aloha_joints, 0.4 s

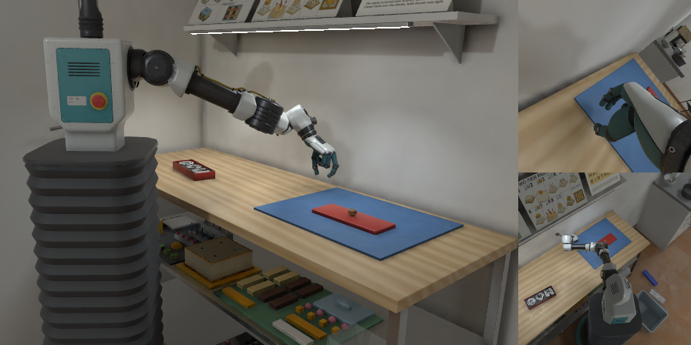R joints -7 67 78 35 -92 114, 263 -725 75, 1 0 -100, -54 -84 -1, 36, tips 15 21 124, 24 72 125, 6 72 125, -10 40 66, -21 39 60. Torso joints 403. Base. Camera -1418 -403 500, 97 -5 -25, -5 -100 1
[-0.120, 1.171, 1.355, 0.606, -1.606, 1.993, 0.37, 0.015, 0.021, 0.124, 0.024, 0.072, 0.125, 0.006, 0.072, 0.125, -0.010, 0.040, 0.066, -0.021, 0.039, 0.060, 0.403, 0.000, 0.000, 0.000]

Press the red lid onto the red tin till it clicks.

[-0.038, 1.129, 1.249, 0.559, -1.635, 1.970, 0.37, 0.015, 0.021, 0.124, 0.024, 0.071, 0.125, 0.006, 0.072, 0.125, -0.010, 0.040, 0.067, -0.021, 0.039, 0.060, 0.403, 0.000, 0.000, 0.000]
